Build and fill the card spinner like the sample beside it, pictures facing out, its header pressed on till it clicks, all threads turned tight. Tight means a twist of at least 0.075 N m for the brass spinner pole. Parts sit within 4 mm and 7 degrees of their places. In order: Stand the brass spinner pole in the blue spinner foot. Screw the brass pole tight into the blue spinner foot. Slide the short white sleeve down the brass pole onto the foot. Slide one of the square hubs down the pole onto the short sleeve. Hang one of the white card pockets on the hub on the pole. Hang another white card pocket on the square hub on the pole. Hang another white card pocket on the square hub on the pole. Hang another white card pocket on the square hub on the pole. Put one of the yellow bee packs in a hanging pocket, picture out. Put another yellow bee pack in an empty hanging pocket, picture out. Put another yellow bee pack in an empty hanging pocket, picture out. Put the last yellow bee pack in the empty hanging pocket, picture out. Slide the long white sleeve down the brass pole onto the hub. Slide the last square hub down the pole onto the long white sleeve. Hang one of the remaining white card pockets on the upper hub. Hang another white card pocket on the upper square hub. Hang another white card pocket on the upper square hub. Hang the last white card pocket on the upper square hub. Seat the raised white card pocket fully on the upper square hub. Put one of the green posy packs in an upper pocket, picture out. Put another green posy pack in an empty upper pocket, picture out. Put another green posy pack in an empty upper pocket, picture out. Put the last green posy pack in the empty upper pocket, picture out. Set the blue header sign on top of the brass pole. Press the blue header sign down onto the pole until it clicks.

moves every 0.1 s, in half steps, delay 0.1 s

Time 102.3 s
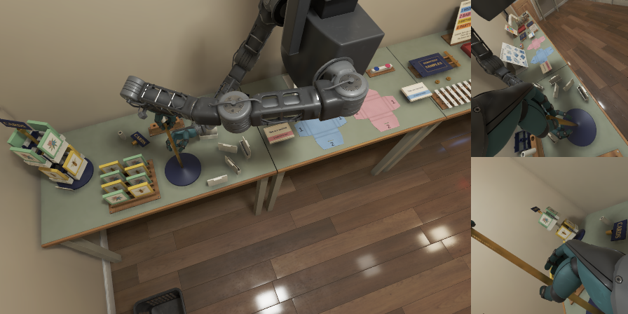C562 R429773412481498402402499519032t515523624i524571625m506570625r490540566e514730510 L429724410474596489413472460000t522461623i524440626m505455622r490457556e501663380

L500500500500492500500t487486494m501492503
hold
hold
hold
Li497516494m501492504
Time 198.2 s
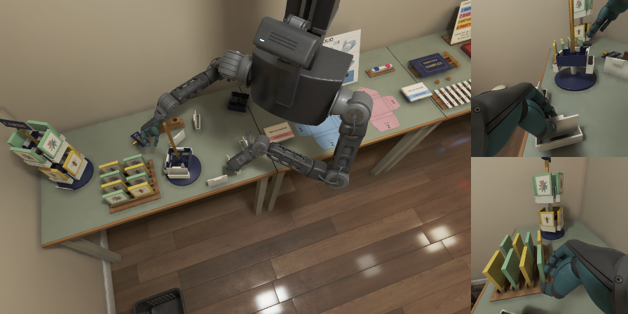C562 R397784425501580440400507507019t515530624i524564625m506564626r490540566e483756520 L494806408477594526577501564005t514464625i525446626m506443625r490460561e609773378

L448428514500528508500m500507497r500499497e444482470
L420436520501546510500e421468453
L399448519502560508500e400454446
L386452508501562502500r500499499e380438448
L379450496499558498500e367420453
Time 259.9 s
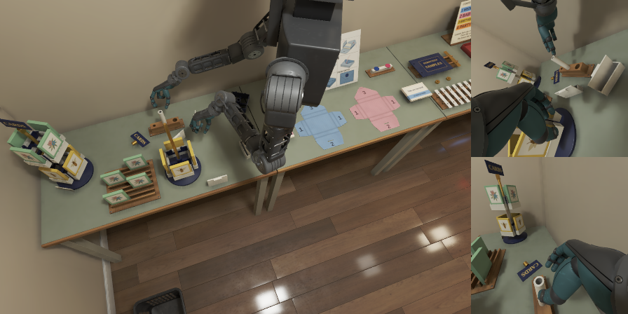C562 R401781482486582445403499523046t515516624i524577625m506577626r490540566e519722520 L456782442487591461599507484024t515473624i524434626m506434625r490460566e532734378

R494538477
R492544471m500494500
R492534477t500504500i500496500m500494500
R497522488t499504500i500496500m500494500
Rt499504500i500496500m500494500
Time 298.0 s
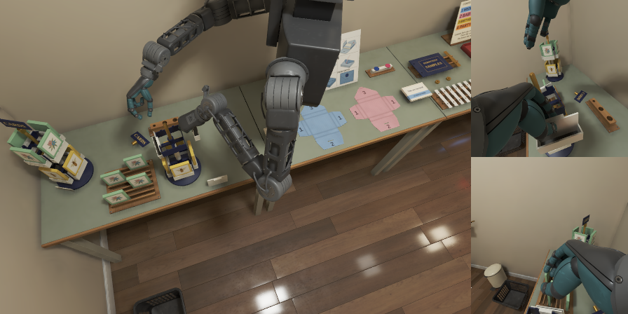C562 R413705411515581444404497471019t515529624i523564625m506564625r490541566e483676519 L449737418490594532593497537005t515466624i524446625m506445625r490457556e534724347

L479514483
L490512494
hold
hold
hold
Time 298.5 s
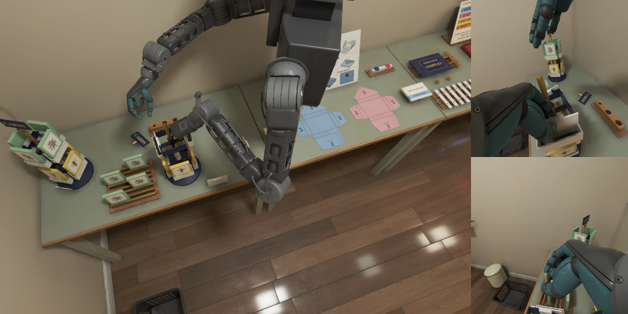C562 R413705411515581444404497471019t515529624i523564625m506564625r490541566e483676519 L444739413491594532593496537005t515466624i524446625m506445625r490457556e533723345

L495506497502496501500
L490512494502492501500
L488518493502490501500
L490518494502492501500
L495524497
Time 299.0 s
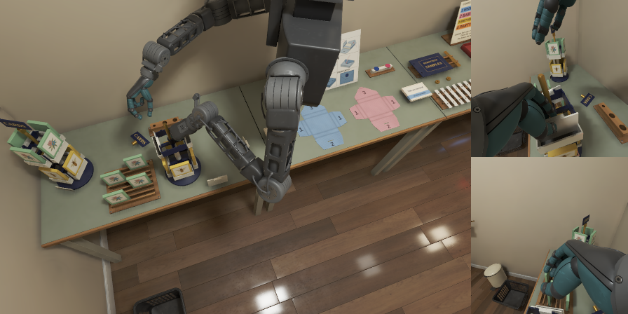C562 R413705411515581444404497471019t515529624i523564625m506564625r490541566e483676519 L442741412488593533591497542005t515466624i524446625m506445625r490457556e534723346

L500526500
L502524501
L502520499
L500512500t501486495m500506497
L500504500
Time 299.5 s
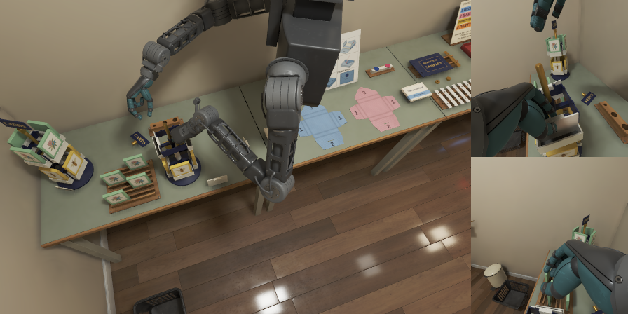C562 R413705411515581444404497471019t515529624i523564625m506564625r490541566e483676519 L442747412488593534590496543005t515466624i524446625m506445625r490457556e537724346

hold
hold
R502498493494504508500 L500500500t501493498i499504499m500503499
R506494484486508516500 Lt500500501i500501500m500501500
R517488472476514525500e513532519 Lt500502500i500498500m500498500
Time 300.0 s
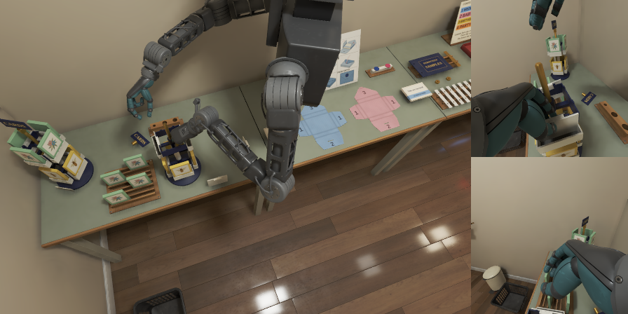C562 R413704410511580441404493473019t515529624i523564625m506564625r490541566e483676519 L442747412488593534590497543006t514466624i524446626m506445625r490457556e537724347

R525480464469518531500e519544518 Lt500503500i500495500m500496500
R545470459468518536500 Lt500509499i502485499m500487499r500501502
R565458457468518536500 Lt501511500i500485500m500486500r500501505
R581442463471516531500 Lt501506500m500490500r500501506
R591432475481512520500e539566483 Lr500501506
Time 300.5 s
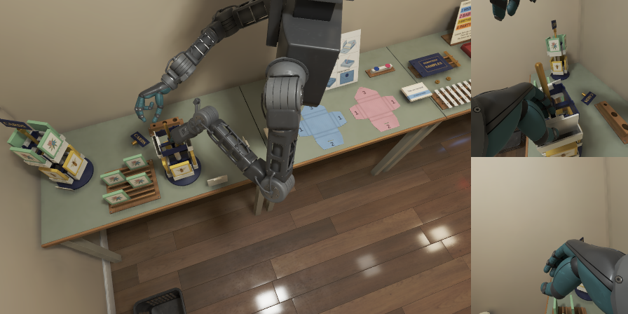C562 R424697400482562424408463492019t515529624i523564625m506564625r490541566e490692521 L442747412488593534590496543030t515477624i525432625m506431625r490458559e537724347

R594422487497504503500 L499492498i499499500r500501505
R593418498511494487500 L502474491
R584420504524486475500 L504452478r500500502
R573426511532480466500 L507432465502504499500r500500501e493480467
R558434513535478461500 L506436447503514497500
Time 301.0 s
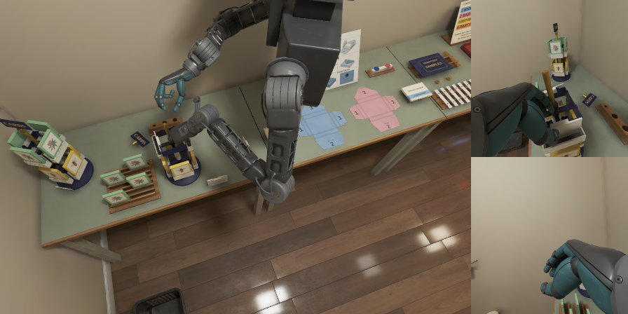C562 R447678398487567426406469488019t515529624i523564625m506564625r490541566e491693520 L443741409488593534590496543032t515477624i524430625m506429625r490459565e537723345

R537450513532480464500 L503462429507530494500
R521466509526484472500 L501498419508546492500
R510478506516488483500 L499528419508558492500
R505488503509492489500 L500554425511566493500
L504576431511568493500e503436449
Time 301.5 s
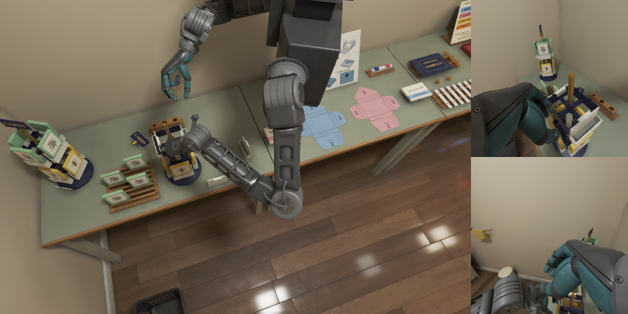C562 R455668401514581443404496471019t515529624i523564625m506564625r490541566e483675517 L444738391506591540599490508032t515477624i524430625m506429625r490460566e542708327

R500500500 L508592438509566494500e485456467
L515602450507566494500e469480484
L525610464505568496500e465502499
L536614480504568501500e465522516
L545614496504568505500
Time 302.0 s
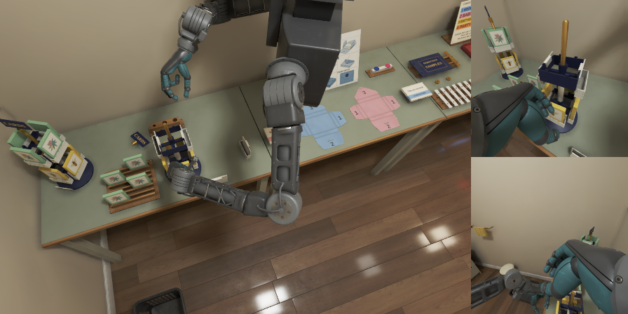C562 R455667401516581444404498471019t515529624i523564625m506564625r490541566e482674516 L449762377533588534586486451032t515477624i524430625m506429625r490460566e537699320

L555612510504568507500
L560602521506568509500
L561590533509564510500
L557576536509556510500
L551560534509542510500
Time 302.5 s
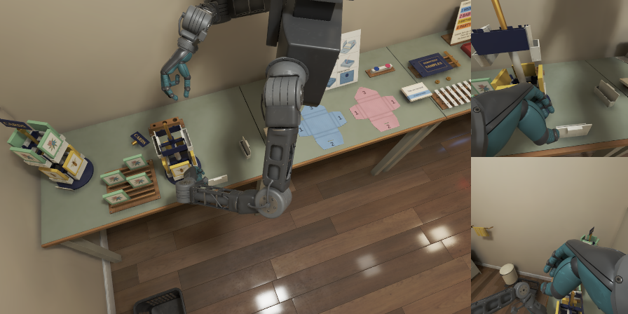C562 R455668401516581444404498471019t515529624i523564625m506564625r490541566e482674516 L463788381542589516546495411032t515477624i524430625m506429625r490460566e531709328

L538544527506526507500
L526528518504512505500
L513516509
L507508504
hold
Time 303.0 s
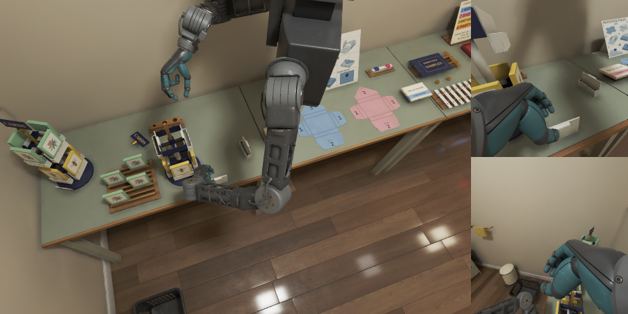C562 R455668401516581444404498471019t515529624i523564625m506564625r490541566e482674516 L471797387540591513531500405032t515477624i524430625m506429625r490460566e531714333

hold
hold
L511522503502500499500t500495500i500505500m500504500
L522542506
L527550509t500495500i500505500m500504500
L520542505t500496500i500505500m500504500
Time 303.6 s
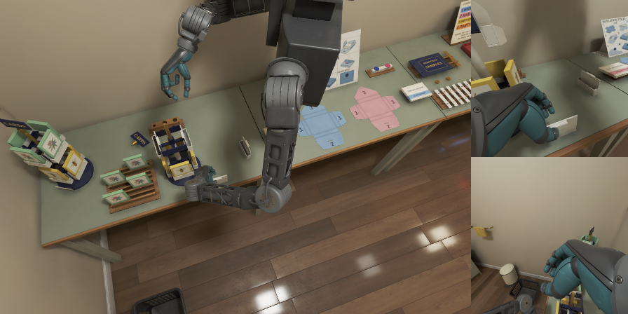C562 R455668401516581444404498471019t515529624i523564625m506564625r490541566e482674516 L473802387540590514531501405025t515474624i524433625m506432625r490460566e532715334

L511526501t500496500i500505500m500504500
Lt500496500i500505500m500504500
Lt500496500i500505500m500505500
Lt500496500i500505500m500504500
Lt500496500i500506500m500505500
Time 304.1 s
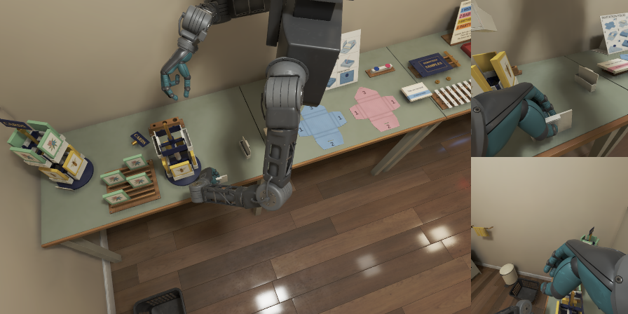C562 R455667401516581444404498471019t515529624i523564625m506564625r490541566e482674516 L476807388540590514531501405013t515468624i524441626m506439625r490460566e533717337

Lt500496500i500506500m500505500
Lt500501500i500501499m500505500
Lm500505500
Lt500493498i499505499m500501499
Lt501486496i499508498m500502498r500500498
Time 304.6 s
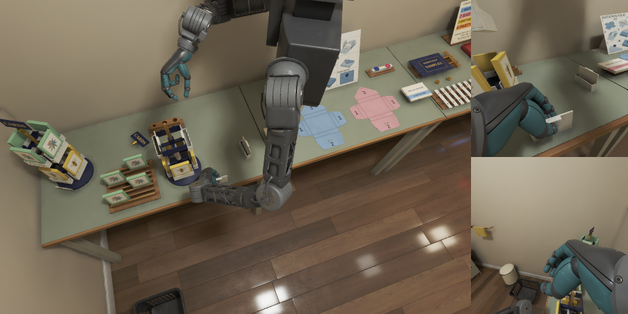C562 R455668401516581444404498471019t515529624i523564625m506564625r490541566e482674516 L476807388540590514531501405008t515468625i524445625m506445626r490460566e533717337

L500496500t501481494i498509497m499504497r500500497
L501480502i498509497m499506497r500500497
L502458508t502484495r500500497
L512434528501502502500r500500497
L523418554499502502500t503484495r500500497
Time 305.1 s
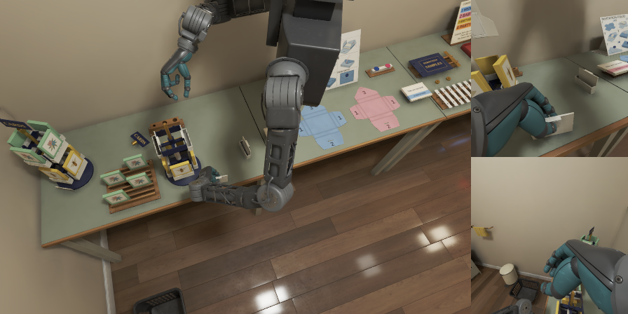C562 R455667401516581444404498471019t515529624i523564625m506564625r490541566e482674516 L476803389540591514531501405005t514465624i524446626m506444625r490459562e534716335

L525414578499502504500
L521416592499502504500i497509496r500499497
L512420598501502504500
L502420599501502504500
L489420598501502504500r500499498
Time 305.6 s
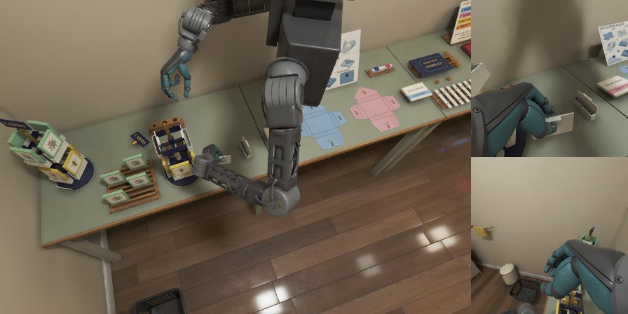C562 R455668401516581444404498471019t515529624i523564625m506564625r490541566e482674516 L480783408537592512529501404005t515465624i524446626m506444625r490459558e537712330

L476418596
L462418589501500502500
L449416580
L436416571
L425416560e420522563
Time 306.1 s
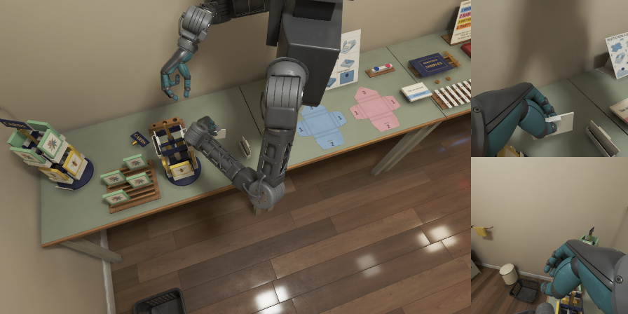C562 R455668401516581444404498471019t515529624i523564625m506564625r490541566e482674516 L473762431535593511528501404005t515465624i524446626m506444625r490458556e525718339

L413420546501498498500
L406422534501496498500
L399426517501496496500
L395432502501496496500
L390440484500494494500
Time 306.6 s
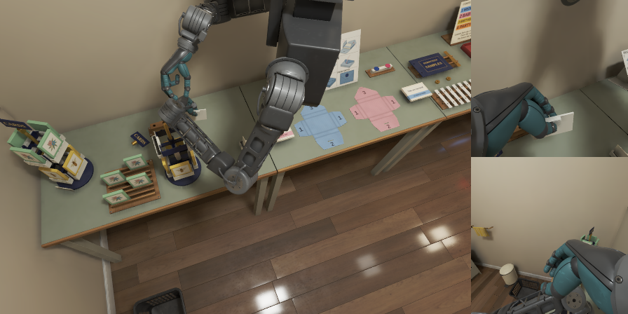C562 R455667401516581444404498471019t515529624i523564625m506564625r490541566e482674516 L451742442537592513530501405005t515465624i524446626m506444625r490458556e503720354

L390452468502494493500
L399474449502494493500t504485495i498510496r499499500
L417500438501494496500
L448526437501494496500
L475542447
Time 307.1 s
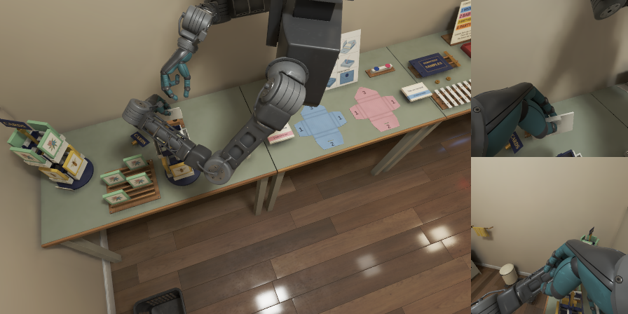C562 R455667401516581444404498471019t515529624i523564625m506564625r490541566e482674516 L426732432541590516535501406005t515465625i524446626m506444625r489457556e487712358

L494538464
L501526479
L502514491
hold
hold
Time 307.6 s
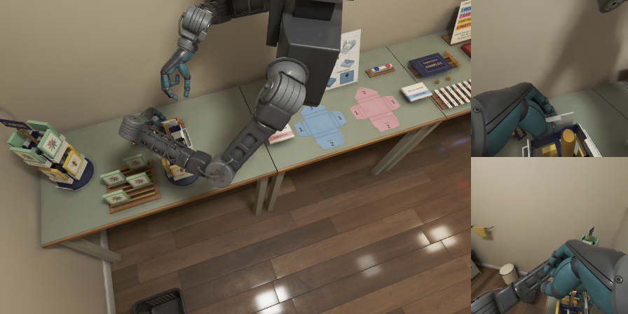C562 R455668401516581444404498471019t515529624i523564625m506564625r490541566e482674516 L423740424542589517536501407005t515465625i524446626m506444625r489457556e489712356

L500500500
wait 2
L503504497501498496500
L506508492502494491500
L508514490504492491500i497511496
L508516490504494493500
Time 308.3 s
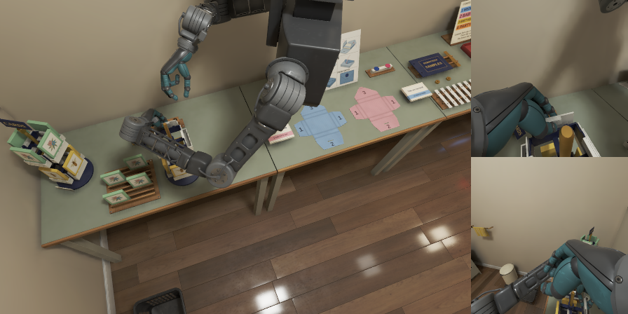C562 R455668401516581444404498471019t515529624i523564625m506564625r490541566e482674516 L423740423544588518538500407005t515465625i524446626m506444625r489457556e489712355

L504520493503496495500
L501524498
L500528500
L501526502
hold
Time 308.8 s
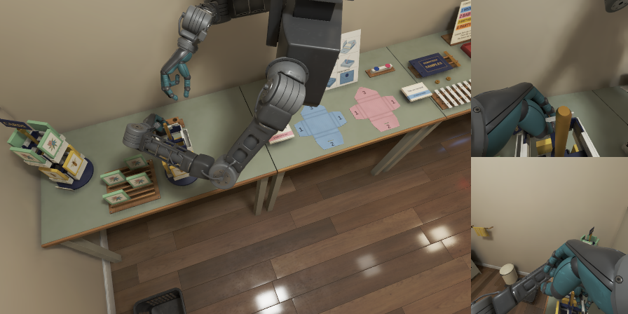C562 R455668401516581444404498471019t515529624i523564625m506564625r490541566e482674516 L425746422547586521541500409005t515465625i524446626m506444625r489457556e492714355

hold
L500500500
hold
Lt503489497i498509497m500504498
Lt501496499i499503499m500502499
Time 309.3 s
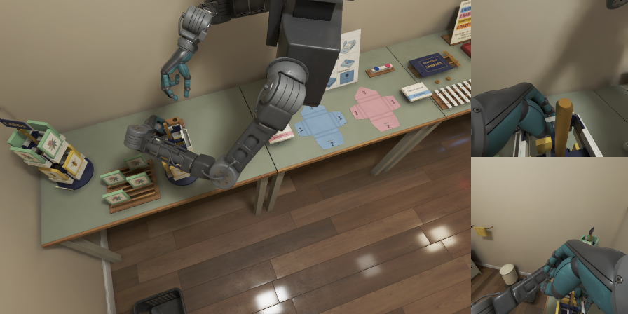C562 R455668401516581444404498471019t515529624i523564625m506564625r490541566e482674516 L425748422547586521541500409005t515465625i524446626m506444625r489457556e492714355

Lt500501500i500499500m500499500
Lt500503500i500497500m500497500
Lt500505500i500495500m500495500
Lt500514499i499483499m500486500r500502504
Lt500509500i500486499m500489500r501503506
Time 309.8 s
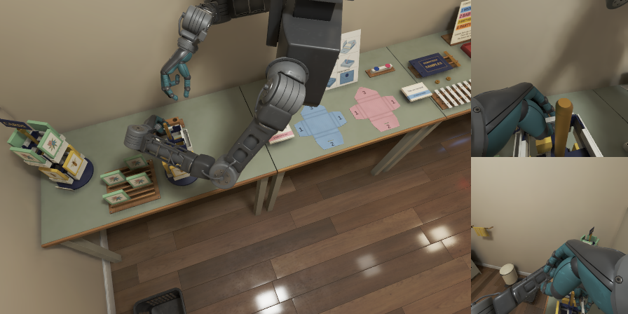C562 R455668401516581444404498471019t515529624i523564625m506564625r490541566e482674516 L425748422547586521541500409011t515468625i524443626m506441625r489457556e492714355

Li500491499r501503507
Lr500501506
Lt500499500r500500504
L498498499
L488480495r500500501
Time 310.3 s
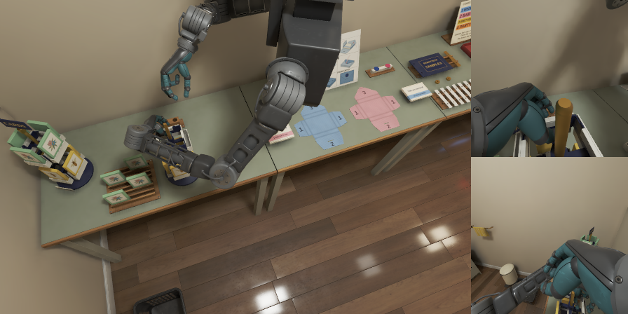C562 R455668401516581444404498471019t515529624i523564625m506564625r490541566e482674516 L425748422547586521541500409032t515477625i524429625m506430625r490460565e492714355

L478460494
L468434496499500502500
L471422508498504507500
L495432535497518513500
L527458563497534519500
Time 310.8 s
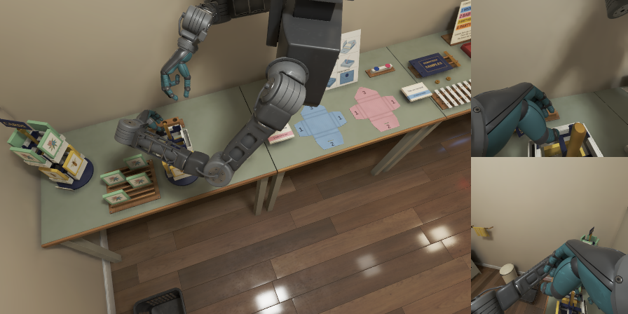C562 R455668401516581444404498471019t515529624i523564625m506564625r490541566e482674516 L419736421545587520540501408032t515477625i524429625m506430625r490460566e486710356

L562492585498548523500
L586518589499556525500
L603542580501556520500
L608554570502552516500
L611562557503548512500i500501500
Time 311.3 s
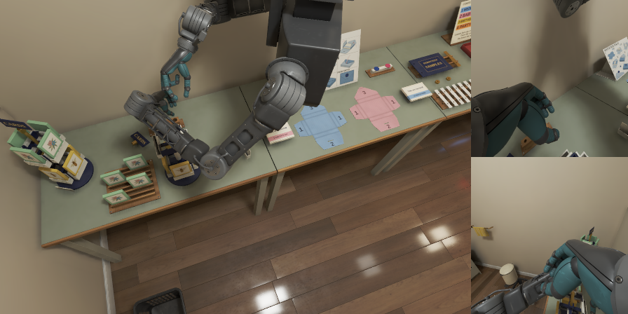C562 R455668401516581444404498471019t515529624i523564625m506564625r490541566e482674516 L434735440532595503501503400032t515477625i524429625m506430625r490460566e485712363

L610564547502546508500
L611568536504544505500
L612570530503544503500
L613572521500546500500
L614574515498546499500
